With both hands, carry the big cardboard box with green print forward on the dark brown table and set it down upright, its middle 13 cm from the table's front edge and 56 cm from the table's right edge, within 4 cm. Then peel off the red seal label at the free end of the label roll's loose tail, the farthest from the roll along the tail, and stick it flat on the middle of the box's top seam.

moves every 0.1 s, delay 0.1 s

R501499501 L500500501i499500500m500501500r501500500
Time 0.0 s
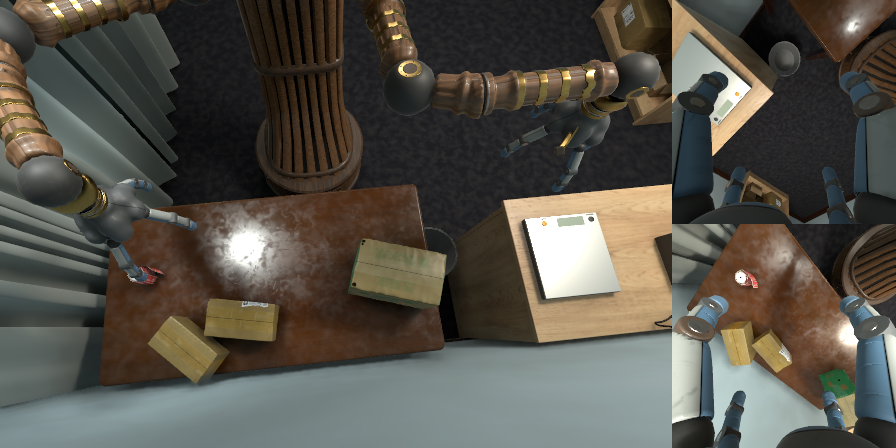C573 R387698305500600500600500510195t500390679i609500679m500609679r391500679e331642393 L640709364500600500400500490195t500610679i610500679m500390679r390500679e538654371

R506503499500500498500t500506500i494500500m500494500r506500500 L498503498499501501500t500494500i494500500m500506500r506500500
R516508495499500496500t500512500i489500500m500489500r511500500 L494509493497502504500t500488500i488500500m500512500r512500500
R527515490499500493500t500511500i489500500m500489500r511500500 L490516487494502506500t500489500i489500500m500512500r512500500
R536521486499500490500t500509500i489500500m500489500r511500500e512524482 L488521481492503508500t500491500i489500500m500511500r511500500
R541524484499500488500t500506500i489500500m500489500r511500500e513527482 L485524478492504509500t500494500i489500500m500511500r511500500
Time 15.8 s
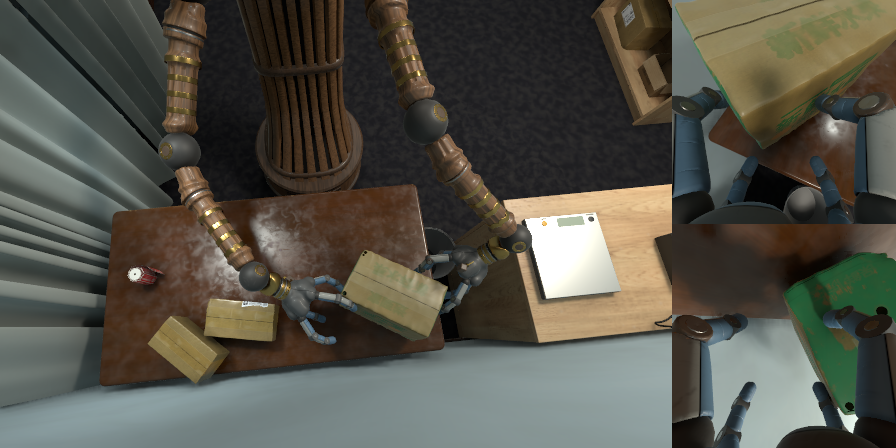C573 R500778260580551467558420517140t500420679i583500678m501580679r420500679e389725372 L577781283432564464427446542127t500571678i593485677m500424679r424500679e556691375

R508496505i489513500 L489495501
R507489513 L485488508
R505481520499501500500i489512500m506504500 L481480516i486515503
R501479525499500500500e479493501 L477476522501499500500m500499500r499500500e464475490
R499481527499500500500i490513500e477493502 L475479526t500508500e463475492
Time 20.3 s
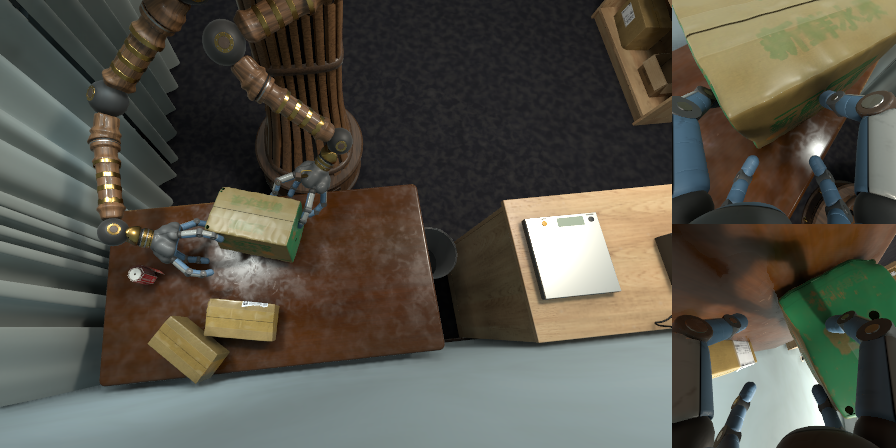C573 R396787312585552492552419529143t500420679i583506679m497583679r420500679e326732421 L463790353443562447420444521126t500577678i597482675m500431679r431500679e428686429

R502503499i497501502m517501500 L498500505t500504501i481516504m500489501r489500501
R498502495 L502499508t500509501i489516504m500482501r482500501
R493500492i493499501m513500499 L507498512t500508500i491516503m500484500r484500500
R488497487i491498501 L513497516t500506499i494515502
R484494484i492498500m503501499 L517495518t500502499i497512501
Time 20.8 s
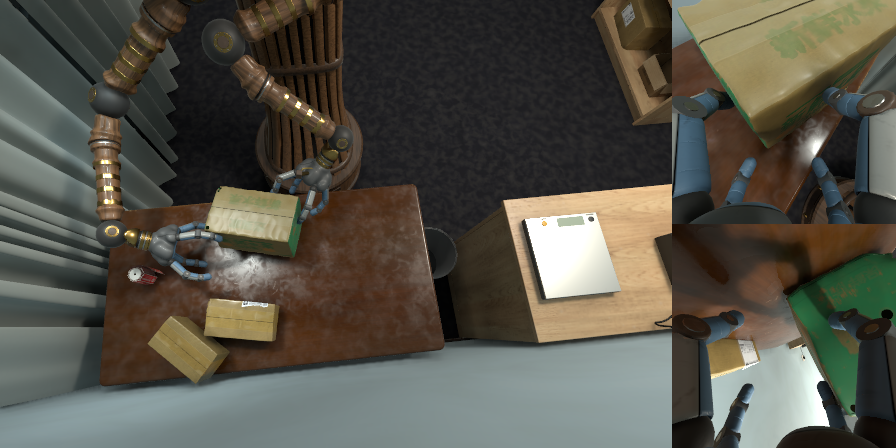C573 R393788309585551490552420530150t500415679i584506680m512584679r415500679e327732419 L465790357443564448419445521149t500585679i586492678m500416679r416500679e428686430

R484487486i501495499m498501500 L517488517i497510501
R488477489i504495499m494501501e498485488 L515478513t500499501i500503500
R492462493i505497499m490501501e492480492 L510463509i501499500
R496450496m490501500e488478496 L506452506i502497500
R497445498m493500500e487477497 L504446504
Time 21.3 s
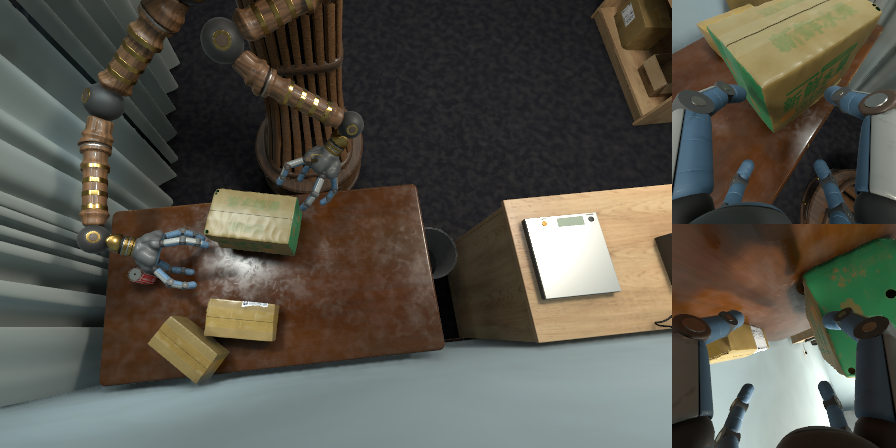C573 R386775302585550488552420531151t500414679i584500679m505586679r415500679e324724415 L472777363444564448419446521152t500586679i585502679m500414679r414500679e427679431

R497445499e489477496 L504446504
R498451498i501500500e492479495 L503452503
R499459498e495483494 L503460502
R500469499e497487495 L502470502
R501478500 L502478502
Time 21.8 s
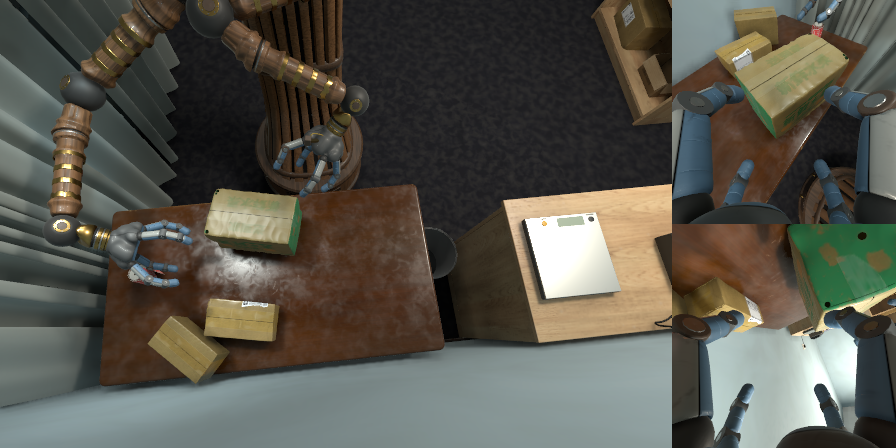C573 R385750301585551487552421531151t500415679i585500679m500586679r415500679e318713414 L474752365444565448418446521152t500586679i585501679m500414679r414500679e425663435

R501488501 L501488501
hold
hold
hold
hold
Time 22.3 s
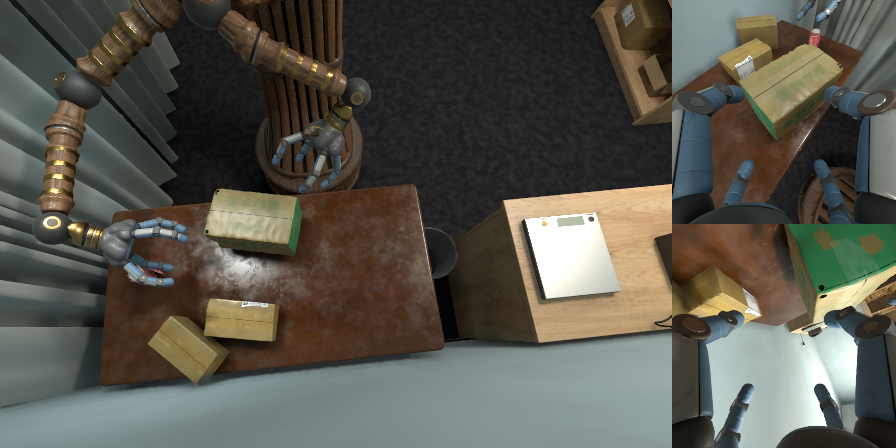C573 R385746301585550487552420531151t500415679i585500679m500586679r415500679e318712414 L474748365444564448419446521152t500586679i585501679m500414679r414500679e425661435

hold
L502500501
R502499501 L503500501
L503500500
hold
hold
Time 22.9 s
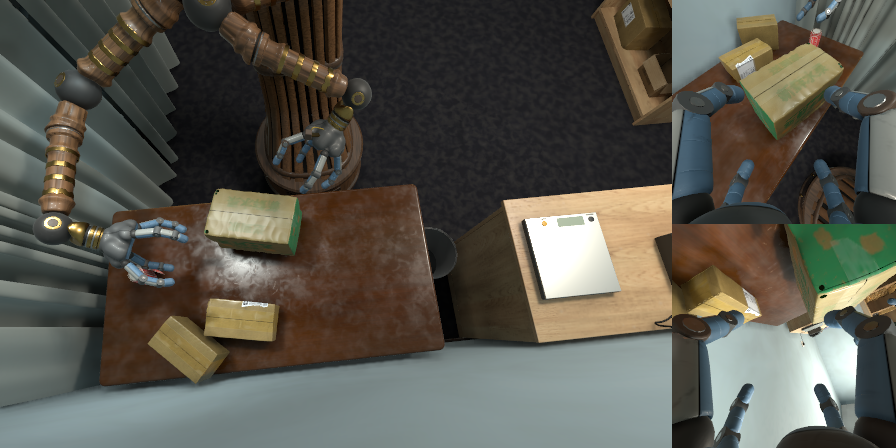C573 R385746300585550487552420531151t500415679i585500679m500586679r415500679e318712414 L475748365444564448419446521152t500586679i585501679m500414679r414500679e425662434

hold
Rt500498500i505500500m500502500r495500500
Rt500492501i516500498m500508501r484500499
Rt500487501i540500492m500516501r460500491
Rt500483500i548500485m500519500r448500481
Rt500486499i537500484m500516499r463500484
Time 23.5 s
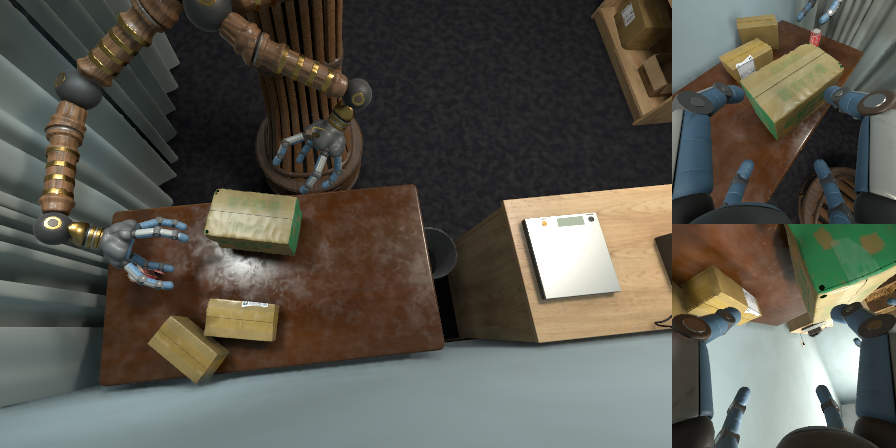C573 R385746301585550487552420531174t500404680i614500676m500598680r387500676e318712414 L475748365444564448419446521152t500586679i585501679m500414679r414500679e425662434

Rt500491499i518500488r481500488
Rt500494499i506500495r491500493
Ri506500495
Rt500499500
Ri505500496 Lt500502500i505499500m500498500r496500500
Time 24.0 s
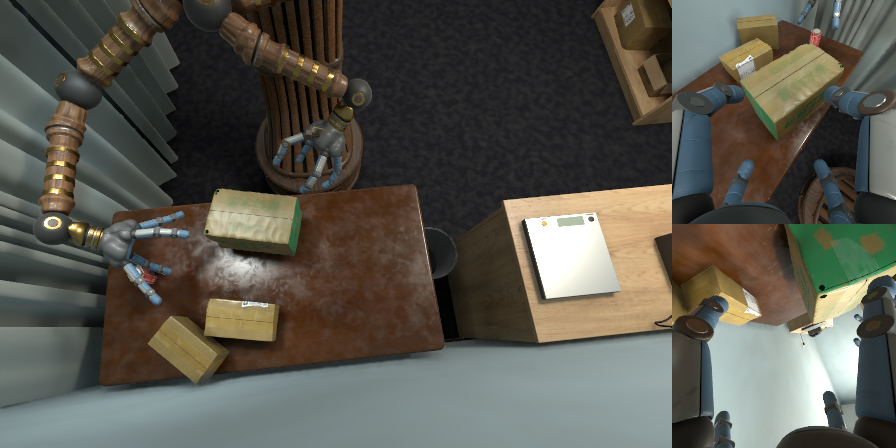C573 R385746300585550487552420531195t500390679i639500664m500610679r354500658e318712414 L475748365444564448419446521152t500586679i585501679m500414679r414500679e425662434

Ri505500496 Lt500508501i516499498m500492501r485500499
Ri505500496 Lt500513501i540500492m500484501r459500491
Ri504500496 Lt500517500i552500481m500481500r448500481
Ri503500497 Lt500515499i537500484m500484499r463500484
Li519500488r481500488
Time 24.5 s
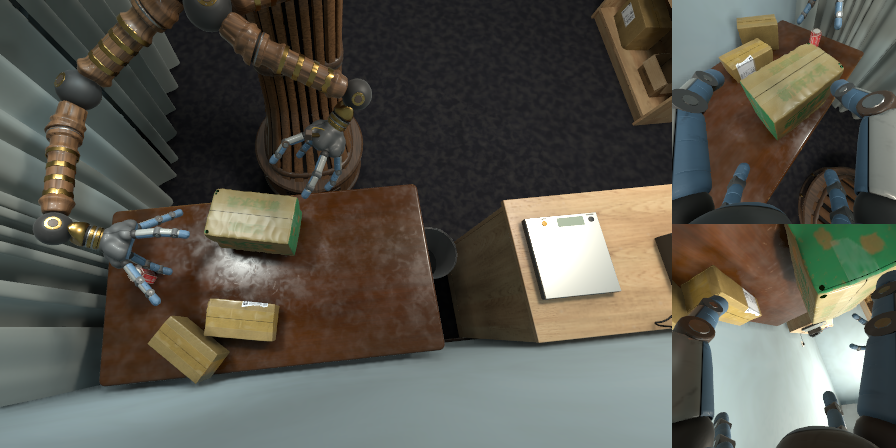C573 R385746300585550487552420531195t500390679i644500659m500610679r354500658e318712414 L475748365444564448419446521187t500602680i632500668m500396680r369500668e425662434

Lt500505499i509500492r492500494
Lr494500496
Rm500499500 Lt500499500m500501500r496500497
R498499502500499503500t500506500m500493500 L503496498500499502500t500491500m500507500
R493499502499497506500t500512500m500488500 L506490493499498505500t500487500m500512500r499500499
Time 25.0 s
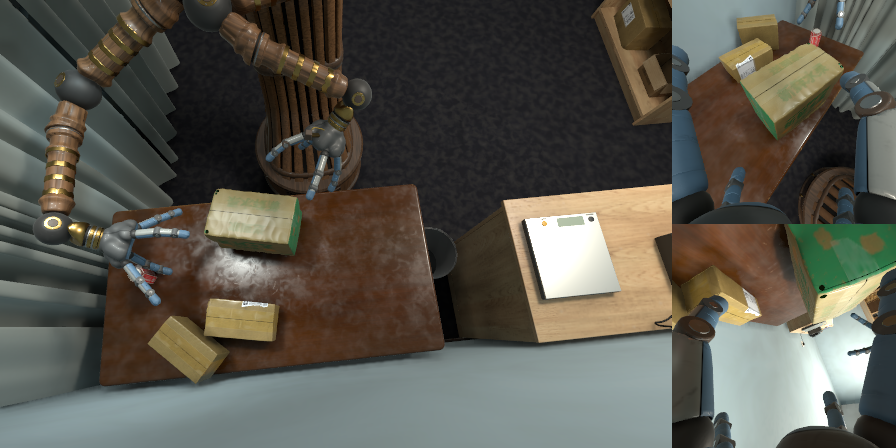C573 R385746301585551488552420531195t500391679i646500658m500609679r354500658e318712414 L475748365443564448419446521195t500609679i645500657m500391679r355500658e426662433

R487499501498495510500t500511500m500489500 L509484487499498508500t500489500i501500500m500511500
R481500501498494514500t500509500m500489500 L511479482499497510500t500493500m500511500
R478500501498493516500t500506500m500489500e498471486 L512476479499496512500t500495500m500511500
R478500501498492516500t500505500m500489500e499469487 L513475480499496512500t500495500m500511500e523481470
R478500502498492517500t500505500m500489500 L513474480498496512500t500494500m500511500
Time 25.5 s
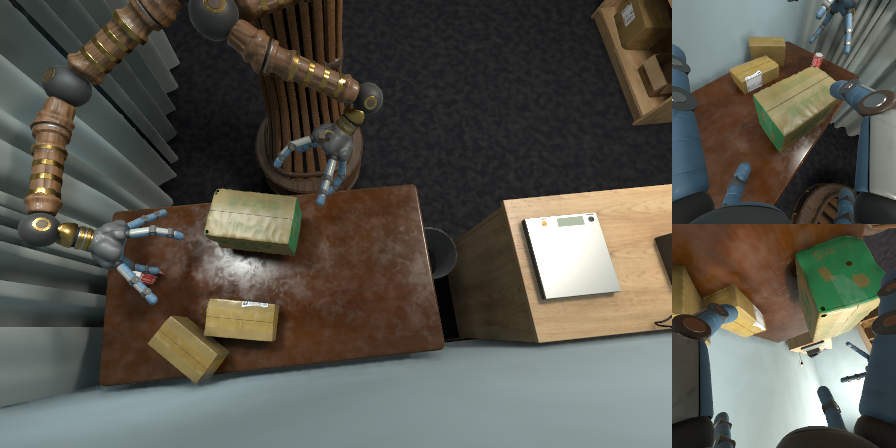C573 R375747301573568494564435540165t500406679i646500658m500591679r354500658e316699409 L479738355437553444428433517164t500593679i647500657m500409679r354500657e435654419

R477500502498493517500t500507500m500489500 L513474479498496512500t500493500m500511500
R478500502498493516500t500508500m500489500 L513475479499496512500t500493500m500511500
R478501502498493516500t500508500m500489500 L512475480499497512500t500492500m500511500
R478501501498493517500t500508500m500488500e502476492 L512475479498496512500t500492500m500512500
R478500501498492517500t500508500m500488500e503476491 L513475479498496512500t500492500m500512500
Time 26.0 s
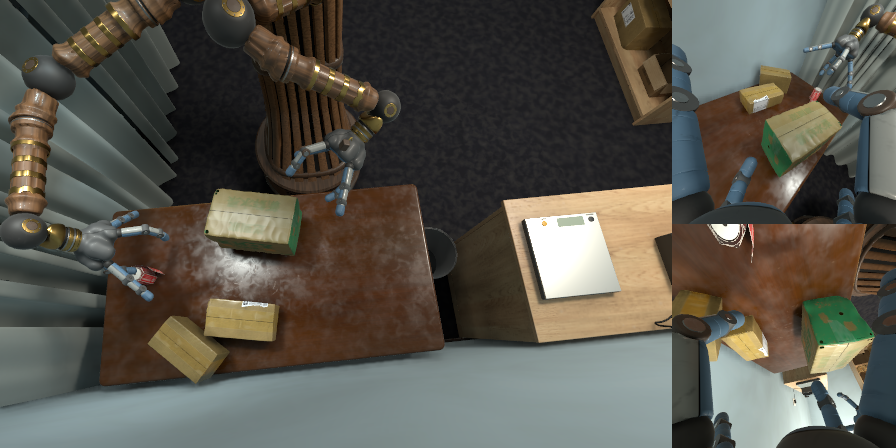C573 R361749302550587500574458552137t500417679i646500658m500574679r354500658e316686406 L485724343431537438444418514137t500582679i646500657m500426679r354500657e448645406

R479500502498492517500t500508500m500488500e503479493 L513475480498496512500t500492500m500512500
R481501502498493517500t500508500m500489500e503482494 L512475480498496512500t500492500m500511500
R483502502498493516500t500508500m500495500e504483492 L512475480499496512500t500492500m500505500
R485503501498492516500t500510500m500496500 L512475479499496512500t500489500m500504500
R486504500497492517500t500512500 L512475479498496512500t500488500
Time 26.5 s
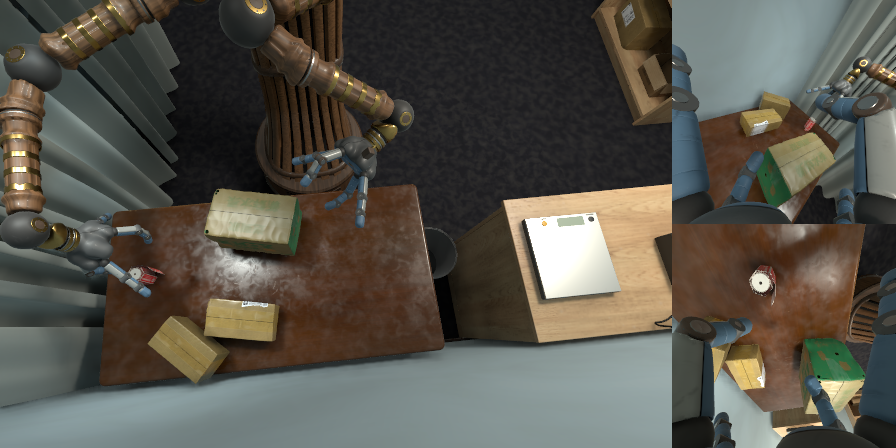C573 R349751302521598502575483564110t500430679i646500658m500560679r354500658e316676404 L491710331429520432463408512109t500569679i646500657m500440679r354500657e460636399

R488506500497493517500t500501499m500497499 L512475480498496512500t500498499m500505499
R485512499498495512500t500506498i497500502m500489497r502500502 L512475480499496512500t500492498i497500503m500515496r505500504e522481493
R481520498499498506500t500504500i501500500m500499500r500500499 L512475480499495512500t500499500i499500500m500501500r500500501e518485495
R480527496t500506499i500500501m500495499r501500500 L512475479498495511500t500492499i498500501m500506499r502500502e508497496
R484532493t500510498i496500504m500490498r504500503 L511476480498496511500t500499501i502500498m500492502r497500498e503503496
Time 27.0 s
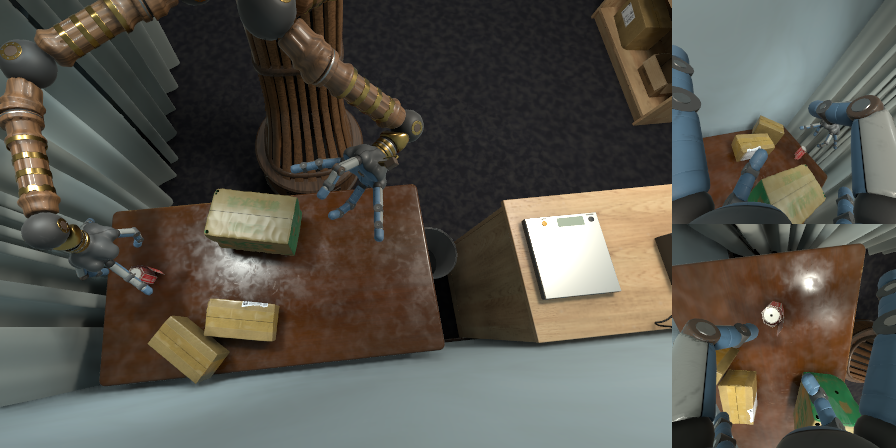C573 R339759301500600500571500571093t500441679i645500658m500554678r356500659e317676402 L497696318432503427484402512091t500559678i644500659m500448678r356500659e469628396

R489534492t500501500i501500500m500504501r497500497 L511475479498496512500e501507496
R493535492r497500497 L513475479499495512500e497509498
R495531493r496500497 L512477482499496511500e494510499
R496526494 L510480485498496510500e494510499
R497521496 L508484489498497508500e495508499
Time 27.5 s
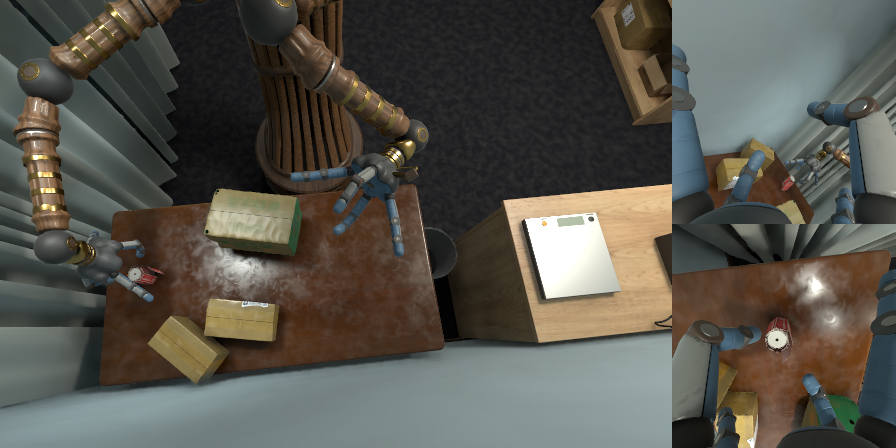C573 R333777296500600500571499571095t500443679i646500658m500557679r361500664e322686398 L503682306438488422503401512095t500558679i647500657m500442679r355500658e468632395

R497515498r495500496 L505488492499498506500e497506499
R499508499r495500496 L503493496499498504500e497504500
R501502500 L502497499e499502500
L502499501
Rr498500498
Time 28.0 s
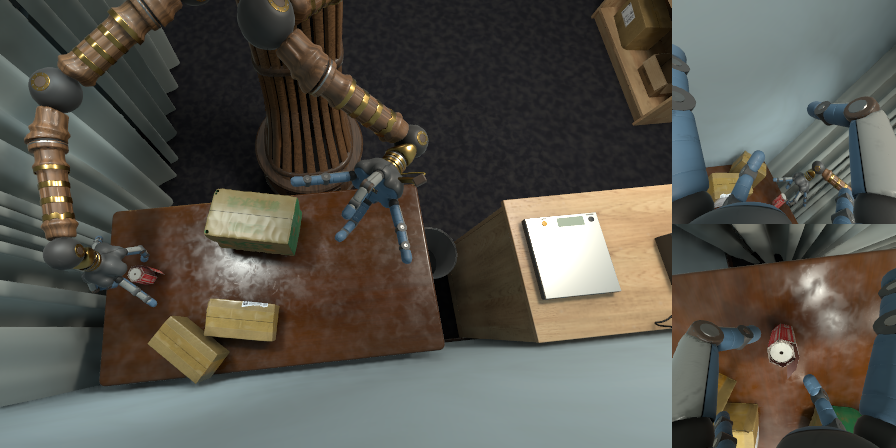C573 R332784294500600500571500570095t500443679i646500657m500558679r356500659e323689397 L505678302442482421511402514095t500558679i647500657m500442679r355500658e467633395

hold
hold
hold
Le491515499
Le483527500
Le483531500
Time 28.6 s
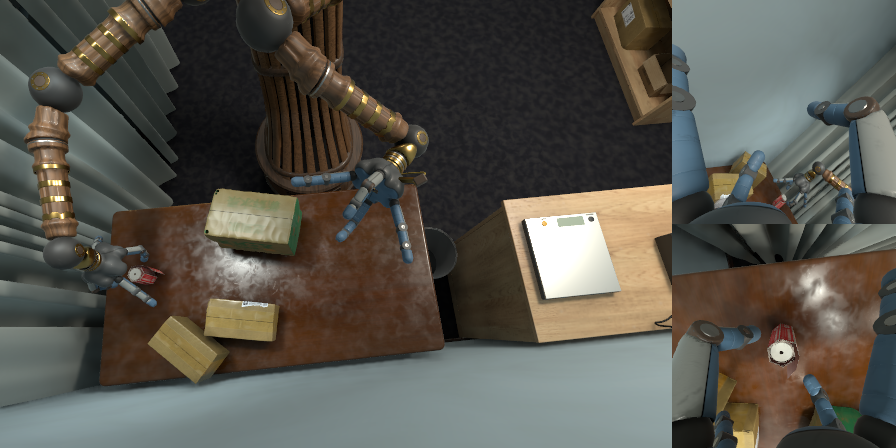C573 R332783294500600500571500570095t500443679i646500657m500558679r356500659e323689397 L505678302442483421511402514095t500558679i647500657m500442679r355500658e464638395

Le484531501
Le486531501
Le486533502
Le488532502
Le489533502
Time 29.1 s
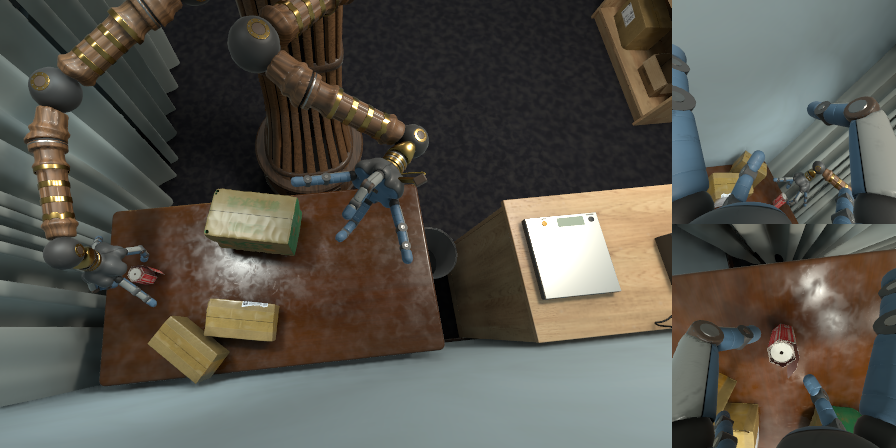C573 R332783294500600500571500570095t500443679i646500657m500558679r356500659e323689397 L505678302442483421510401513095t500558679i647500657m500442679r355500658e456654396

Le489535503
Le490535504
Le494535503
Re504503497 Le495534503
R501498501 Le496535504
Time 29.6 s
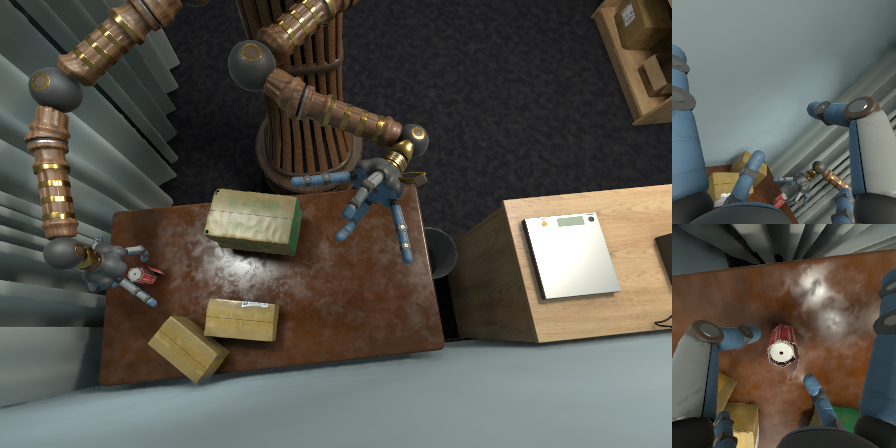C573 R332783294500600500571500570095t500443679i646500657m500558679r356500659e323689397 L505678302441483421510401513095t500558679i647500657m500442679r355500658e452672398

Le498535504
Le498535505
Le500535505
Le501537506
Le503536506
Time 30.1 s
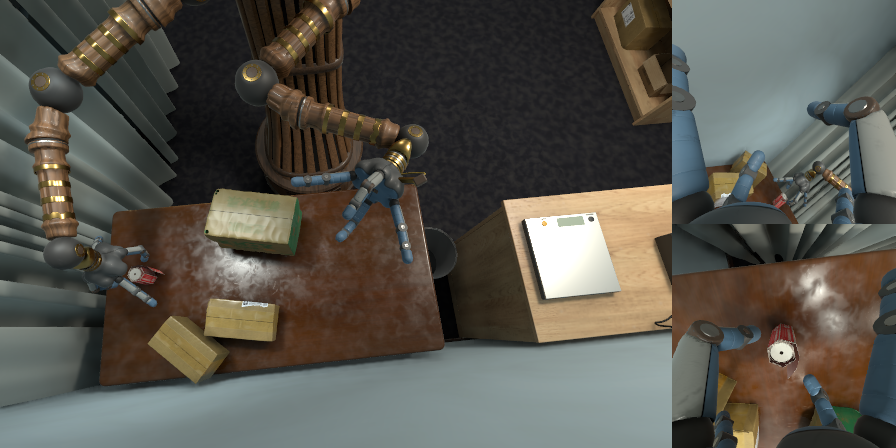C573 R332784294500600500571500570095t500443679i646500657m500558679r356500659e323689397 L505678302442483421510401513095t500558679i647500657m500442679r355500658e451691400

Le505536506
Le506537507
Le508536507
Le510535507
Le511534507
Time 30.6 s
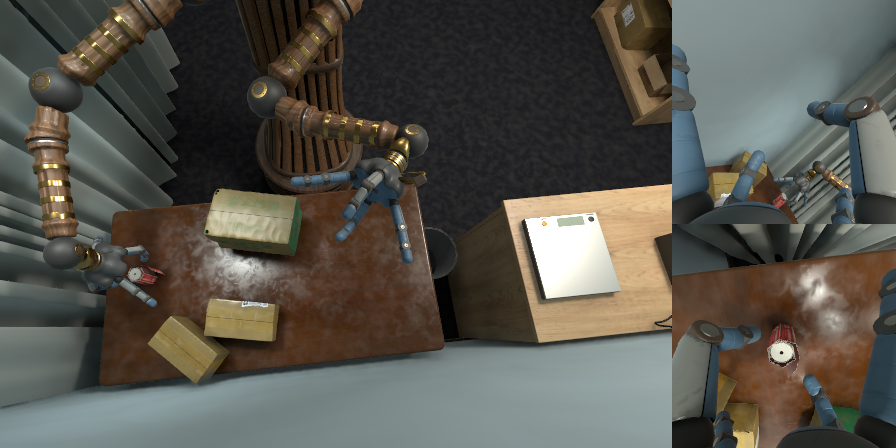C573 R332784294500600500571500570095t500443679i646500657m500558679r356500659e323689397 L505678302442483421510401513095t500558679i647500657m500442679r355500658e455710404

Le513534507
Le514534508
Le516533508
L501499502499500500500e517532508
Le516527507
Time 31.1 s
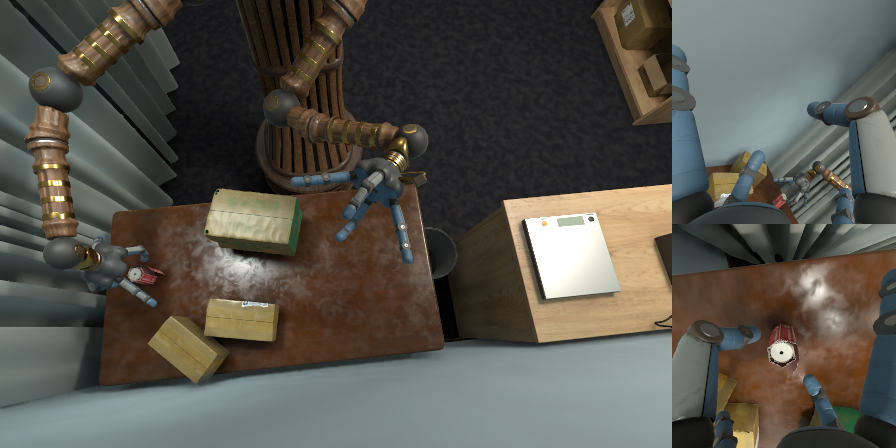C573 R332784294500600500571500570095t500443679i646500657m500558679r356500659e323689397 L505678302442483421510401513095t500558679i647500657m500442679r355500658e463728408

hold
hold
hold
R504506500 Lt500498500m500502500
R508514499500501500500 Lt500492500m500508500
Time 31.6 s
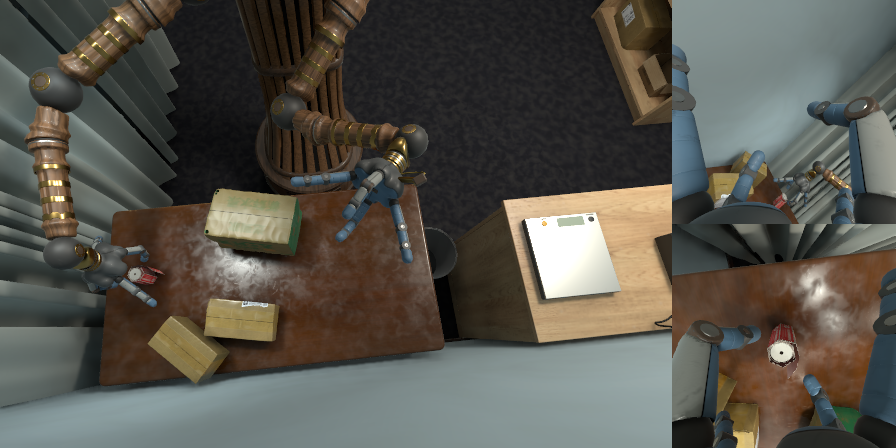C573 R333785294500600500571500570095t500443679i646500657m500558679r356500659e324690396 L505678302442483421510402514095t500557679i647500657m500442679r355500658e465731409

R507521499 Lt500488500m500512500
R503524501e511515491 Lt500488500m500512500
R501525502e510513493 Lt500488500m500512500
R501523501t500502500m500498500r498500498 Lt500488500m500512500
R501519502t500503500i499500501m500495499r499500499 Lt500488500m500513500
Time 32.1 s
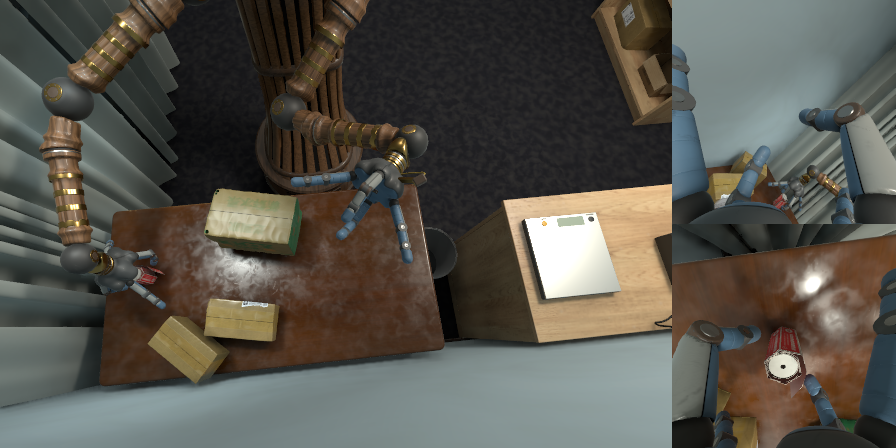C573 R334798294500600500572499570095t500443679i646500657m500557679r356500660e328697394 L505678302442483421510402514060t500539679i647500657m500459679r355500658e465731409

R501513502t500501500i500500501m500498500r498500498 Lt500488500m500513500
R500506502r496500497 Lt500488500m500513500
R501501501 Lt500488500m500513500
R501498501r498500498 Lt500497499i499500501m500504498
Rt500502500m500498500 Lt500491495i495500504m500515493r502500501
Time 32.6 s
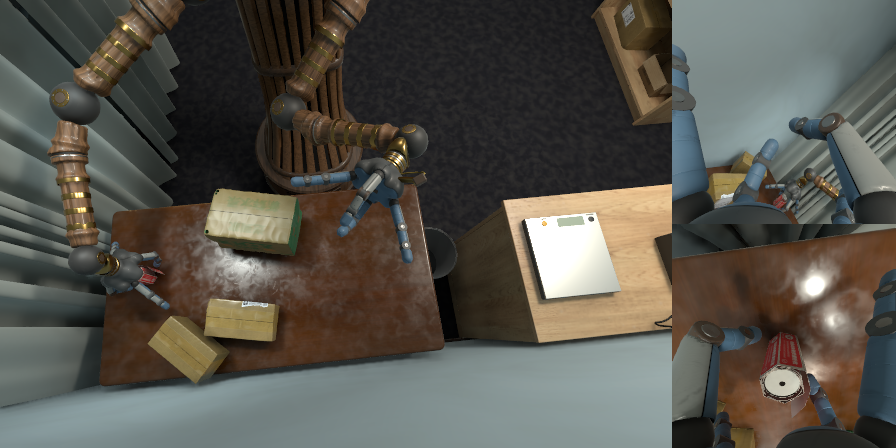C573 R334802294500600500572500570091t500444679i645500659m500555679r354500657e329699394 L505678302442483421510402514025t500522679i646500657m500477679r355500658e465731409

Rm500496499 Lt500496500i500500501m500505500r499500499
Rt500507499i498500501m500489498r505500504 Lt500495498i499500501m500507497r500500499
Rt500501500i501500499m500499500r500500499 Lt500490495i495500505m500514492r501500500
Rt500505499i500500499m500493499r502500502 Lt500502501i501500499m500498501r496500496
Rt500500501i505500496m500501501r497500498 Lt500497500i498500501m500504499r496500497
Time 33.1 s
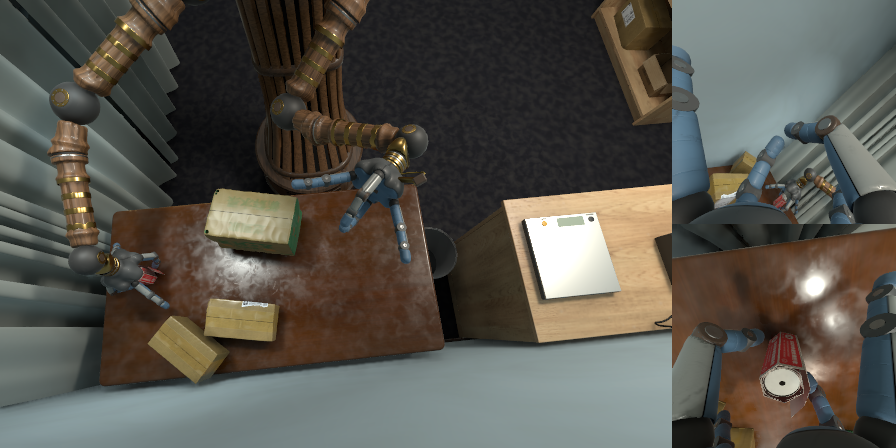C573 R334802294500600500572500570081t500449678i642500662m500549678r356500659e329699394 L505678302442483421510402514002t500512674i642500661m500491672r362500664e465731409

Rt500502500i504500496m500496500r499500500 Lt500493497i496500503m500510495r498500499
Rt500507499i501500499m500490498r505500504 Lt500503502i503500497m500495503r494500495
R501498501500501500500t500502500i504500496m500500501r500500499 Lt500500501i501500500m500501500r498500498
R501498501500502500500m499500500r499500499 Lt500507504i505500496m500490506r495500496
R501499501500503500500t500503500i503500497m500496500r500500501 Lr496500496
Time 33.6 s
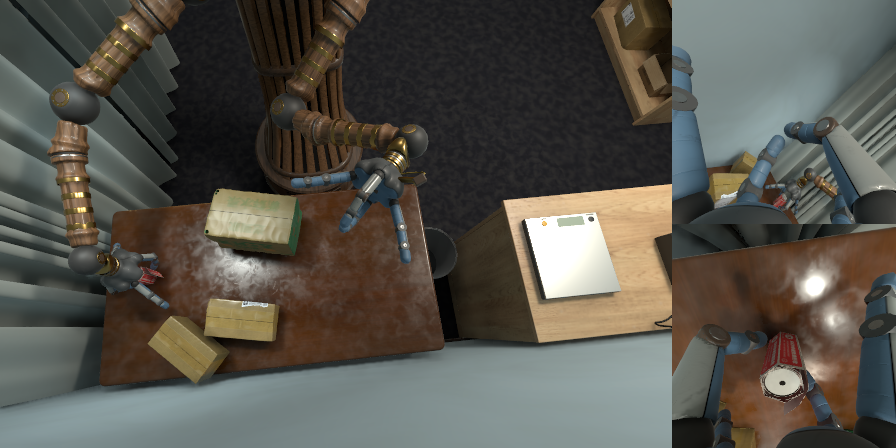C573 R334802294500600500573500569072t500453678i641500662m500545678r356500659e329699394 L505678302442483421510402514006t500514677i645500659m500488675r357500661e465731409

R501499501500504500500t500500501i505500495m500501501r498500498
R501498501500504500500t500504499i504500496m500494498r501500501 Li502500498r498500498
R501498502500504501500t500500501i506500494m500500501r498500498 Li503500497
R501498502500504501500t500504501m500497501
R501498501500505500500t500503501
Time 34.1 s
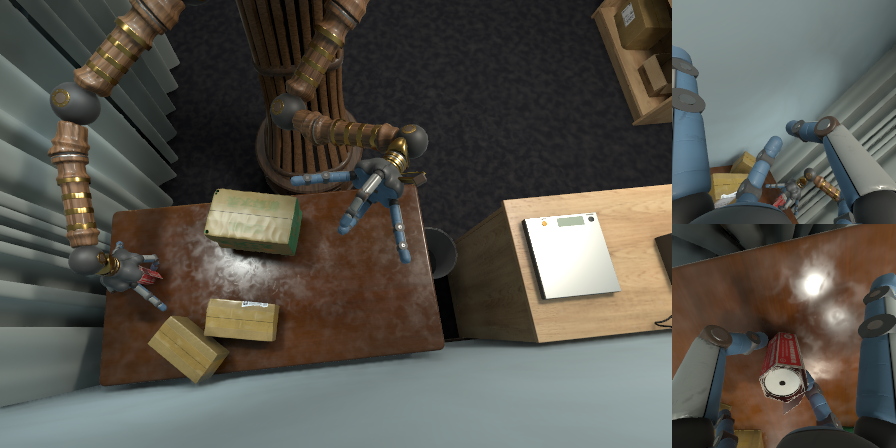C573 R334802294500600500578500563066t500456679i640500663m500541679r357500661e329700394 L505678302442483421510402514015t500517679i644500660m500483678r353500657e465731409

R500499501500505500500t500505500m500496500
R501499501500504500500t500503499i506500495m500496499
R501498501500504500500t500507497i504500497m500490496r499500499
R501498501499505500500t500502500i505500495m500498500r497500497
R501499502499505500500t500506501m500495501
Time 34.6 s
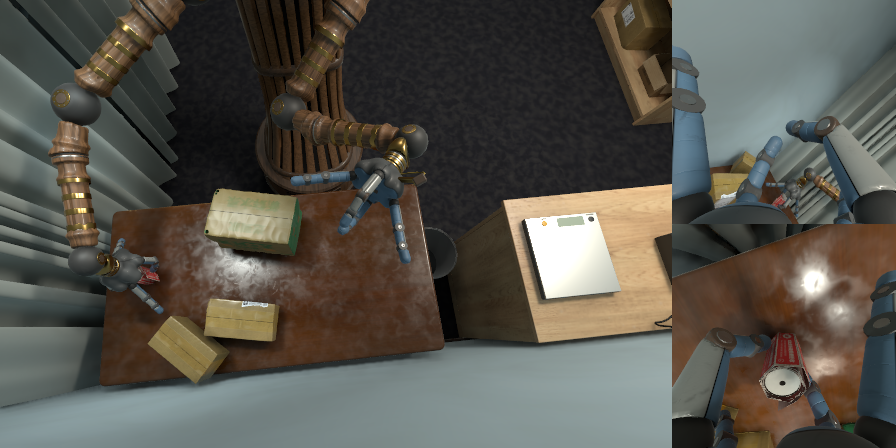C573 R334802293500600500583500556051t500463677i644500660m500534677r358500661e329700394 L505678302442483421510402514015t500518679i643500660m500483678r354500657e465731409

R501499502500503500500t500508502m500504502
R500498501500502500500t500511500
Rt500502498i500500501m500494498r497500497
Rt500505495i496500504m500480492r501500500
Rt500511492i492500506m500468485r503500503
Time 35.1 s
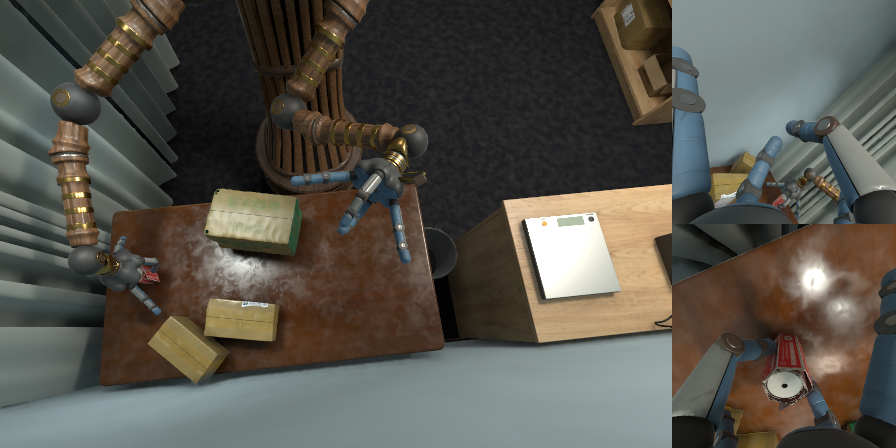C573 R334802294500600500585500553045t500468678i645500658m500533678r359500662e329700394 L505678302442483421510402514015t500517679i643500660m500483678r354500657e465731409

Rt500519490i492500506m500469483r506500505
Rt500520489i492500506m500473485r506500504
Rt500522489i492500506m500473485r507500505
Ri492500505
Rt500521490i492500505r507500504
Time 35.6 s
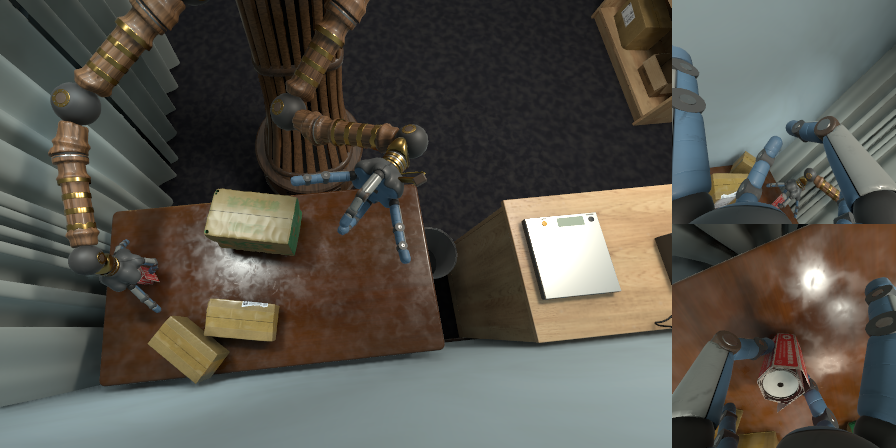C573 R334802294500600500585500553042t500468678i632500668m500530677r368500669e329700394 L505678302442483421510402514015t500518679i643500660m500483678r354500657e465731409

Rt500520490i492500505
R501497501i492500505r506500503
Ri491500505r506500503
Ri491500504r506500503
Rr506500503
